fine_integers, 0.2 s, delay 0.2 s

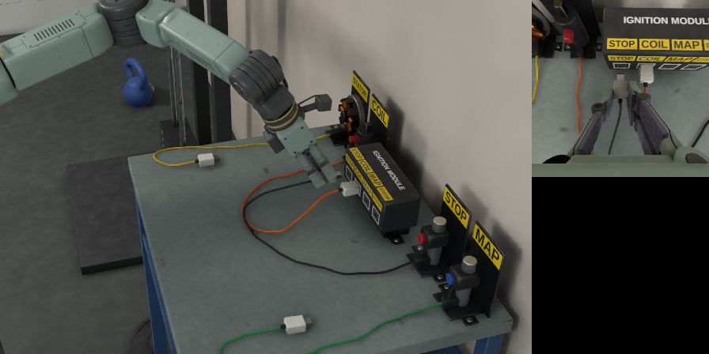R 889 -71 71, 48 13 -87, 25 -97 0, 21. Camera 730 -1192 883, 4 80 -59, 100 -5 0
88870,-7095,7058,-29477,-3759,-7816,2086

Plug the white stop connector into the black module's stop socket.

89371,-7025,6975,-29465,-3759,-7879,6
